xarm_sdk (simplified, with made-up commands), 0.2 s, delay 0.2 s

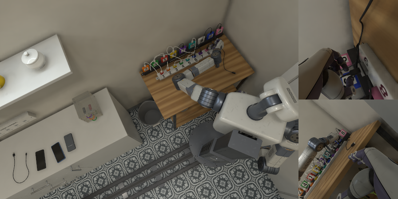R 292 12 841, -3 100 2, 100 3 1, 96, tips 15 -12 123, 21 106 124, 4 106 125, -13 107 122, -28 104 102. L 654 337 886, 55 70 -45, -79 62 0, 7, tips 18 -31 107, 18 -63 107, 6 -43 73, -10 -41 62, -22 -40 56. Base. Camera -323 255 2256, 23 25 -94, 42 -90 -13
right.set_servo_cartesian([292.3, 12.2, 841.4, 33.7, -88.6, -121.7])
right.set_gripper_position(850)
right.move_thumb(15.0, -12.0, 123.1)
right.move_index(21.1, 105.7, 124.2)
right.move_middle(4.0, 106.3, 125.3)
right.move_ring(-12.5, 106.7, 121.6)
right.move_little(-28.1, 104.4, 102.2)
left.set_servo_cartesian([654.3, 337.1, 886.0, 179.8, 63.0, -128.2])
left.set_gripper_position(60)
left.move_thumb(17.6, -31.1, 107.0)
left.move_index(18.1, -62.8, 107.3)
left.move_middle(6.4, -43.1, 72.9)
left.move_ring(-10.2, -40.7, 62.0)
left.move_little(-22.0, -39.9, 55.9)
base.move(0.0, 0.0, 0.0)

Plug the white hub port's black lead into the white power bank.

right.set_servo_cartesian([292.2, 11.8, 841.5, 33.8, -88.5, -121.8])
right.move_ring(-12.6, 106.7, 121.6)
left.set_servo_cartesian([637.7, 313.9, 901.9, 183.6, 55.4, -122.4])
left.set_gripper_position(96)
left.move_thumb(17.7, -29.0, 106.4)
left.move_index(17.6, -65.0, 107.7)
left.move_middle(6.4, -43.5, 74.4)
left.move_ring(-10.2, -40.6, 64.4)
left.move_little(-21.9, -40.0, 57.6)
base.move(0.0, -0.1, 0.0)
